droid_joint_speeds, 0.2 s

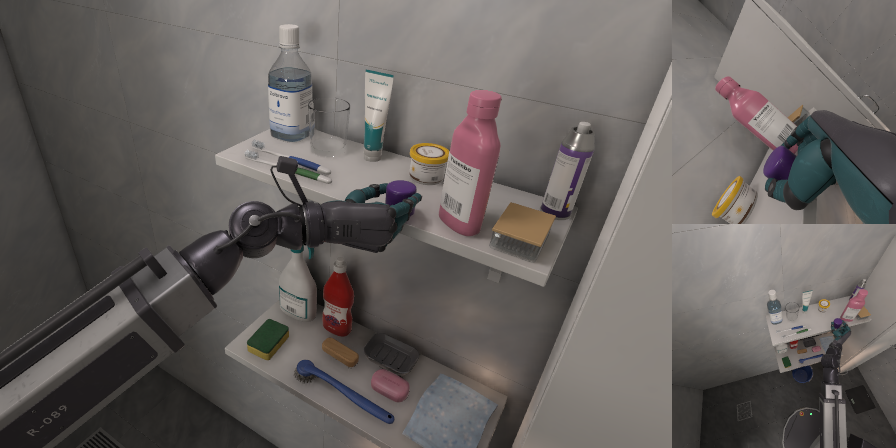R joints 63 110 41 -54 -32 138, 310 -662 1390, 63 -78 -2, -78 -63 3, 20, tips 14 16 122, 17 72 123, 7 32 76, -8 29 69, -16 30 60. Torso joints 698. Camera -284 -421 1753, 81 -19 -55, -21 -98 4

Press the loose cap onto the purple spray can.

[0.38, 0.19, -0.011, 0.97, 0.28, -0.94, 0.94, 0.000, 0.000, 0.000, 0.000, 0.000, 0.000, 0.000, -0.001, -0.006, 0.001, -0.003, -0.010, -0.002, -0.001, -0.006, 0.000]
